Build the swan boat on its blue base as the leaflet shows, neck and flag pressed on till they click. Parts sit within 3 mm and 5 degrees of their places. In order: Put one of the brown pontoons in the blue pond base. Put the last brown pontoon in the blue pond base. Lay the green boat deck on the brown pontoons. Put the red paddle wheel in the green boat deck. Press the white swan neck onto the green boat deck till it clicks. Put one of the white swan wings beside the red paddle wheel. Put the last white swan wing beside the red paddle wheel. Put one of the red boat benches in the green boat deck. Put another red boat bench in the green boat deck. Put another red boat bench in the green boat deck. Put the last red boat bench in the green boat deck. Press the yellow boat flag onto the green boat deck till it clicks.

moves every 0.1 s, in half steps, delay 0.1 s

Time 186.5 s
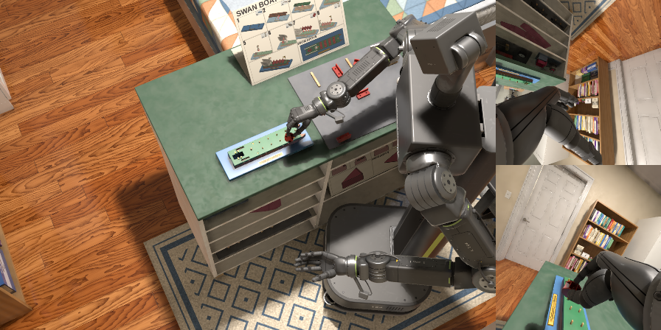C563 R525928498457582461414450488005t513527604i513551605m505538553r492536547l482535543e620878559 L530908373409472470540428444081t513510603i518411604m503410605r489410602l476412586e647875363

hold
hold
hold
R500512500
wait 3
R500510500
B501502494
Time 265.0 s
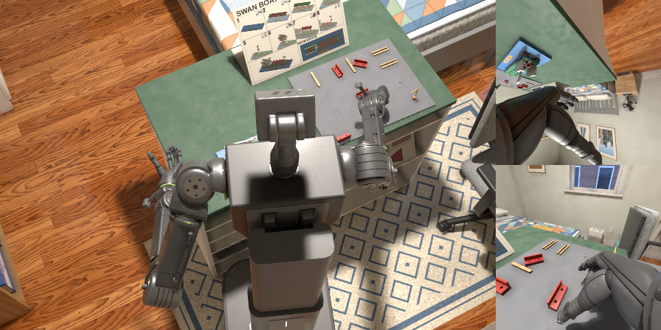C563 R599946549474582551589500546055t512494605i514586605m505537569r491534555l482532550e586894442 L420905471455472585452428450081t513510603i518411604m503410605r489410602l476412586e434875354

hold
Rt500505501i499498500
R498516504t500511501i499493501
R496526510t500509502
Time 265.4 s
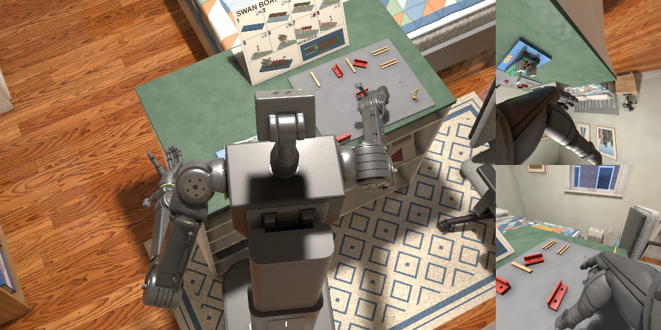C563 R599946549474582551589500546059t512491603i513588604m506537562r491534555l482532550e586894442 L420905471455472585452428450081t513510603i518411604m503410605r489410602l476412586e434875354

R491540520t500511501i500494502r500500499l500501499
R487550528t500502500i500496500r500499500
R487550528t500503500i500495500
R489542522t500506500i500492500m500500498r500500499l500500499
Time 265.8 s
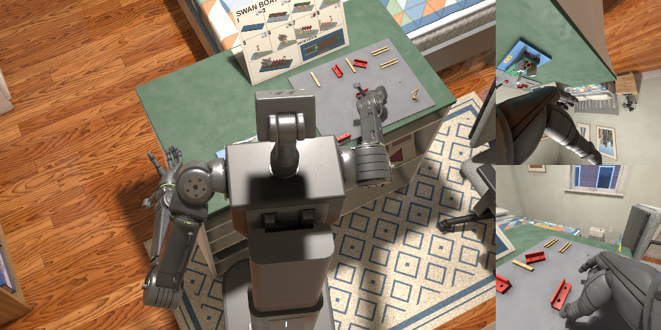C563 R598951551474582551589500546043t512503605i512580606m506536562r491534555l482533550e583893447 L420905471455472585452428450081t513510603i518411604m503410605r489410602l476412586e434875354

R494530512t500498500i500501500m499500500r500500501l500500501
Ri500502500r500500501
Rr500500501
Rm500500501
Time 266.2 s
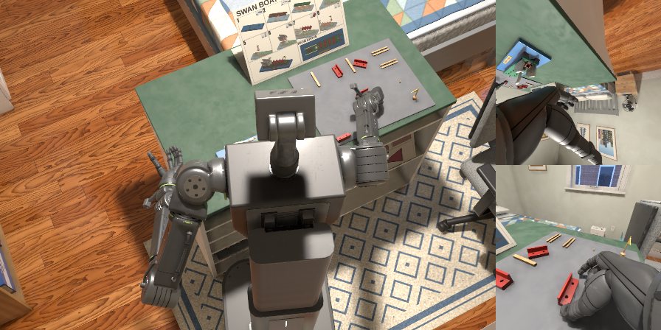C563 R597956554474582551589500546042t512502605i512577606m505536562r492534556l482533550e580890453 L420906472454472585452428450081t513510603i518411604m503410605r489410602l476412586e433874354

R500502498
hold
hold
R498508502
R498512506
